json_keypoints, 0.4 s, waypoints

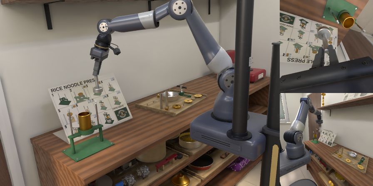R 573 339 342, 28 20 -94, -58 81 0, 15. Base. Camera -468 1009 597, 71 -64 -29, -68 -73 -7
{"arm": {"points": [540.0, 315.7, 454.4, 583.5, 325.1, 341.6, 563.1, 353.5, 341.5]}, "base": [0.0, 0.0, 0.000]}

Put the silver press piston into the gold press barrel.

{"arm": {"points": [507.3, 413.4, 428.3, 546.7, 430.9, 315.5, 527.8, 451.5, 315.6]}}
